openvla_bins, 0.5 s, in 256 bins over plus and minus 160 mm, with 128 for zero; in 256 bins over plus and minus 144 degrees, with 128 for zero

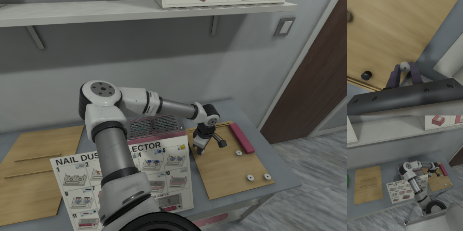R 129 161 721, 0 72 69, -57 57 -60, 25. Base. Camera 673, 0 -72 -70

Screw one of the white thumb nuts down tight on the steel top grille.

113 73 132 128 117 118 36 128 128 128
